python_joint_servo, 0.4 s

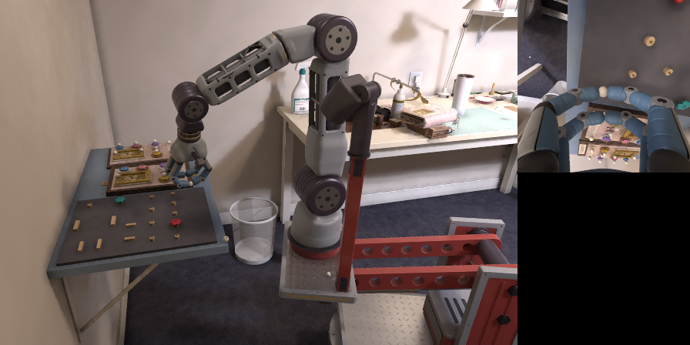R joints -21 -5 122 -16 60 -7, 687 81 879, 15 -20 -97, 81 59 1, 8, tips 19 -12 131, 18 12 132, -18 8 129, -18 -7 129. Torso joints 153. Base. Camera 387 1019 1382, 9 -89 -44, -99 -11 0
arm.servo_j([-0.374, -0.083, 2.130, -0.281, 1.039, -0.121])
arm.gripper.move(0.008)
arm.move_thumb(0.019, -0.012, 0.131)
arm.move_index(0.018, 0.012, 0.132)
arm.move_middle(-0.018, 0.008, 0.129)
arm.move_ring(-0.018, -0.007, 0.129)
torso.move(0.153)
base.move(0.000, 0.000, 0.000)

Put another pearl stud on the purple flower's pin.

arm.servo_j([-0.142, -0.015, 2.048, -0.254, 0.971, -0.454])
arm.gripper.move(0.000)
arm.move_thumb(0.019, -0.009, 0.129)
arm.move_index(0.018, 0.007, 0.129)
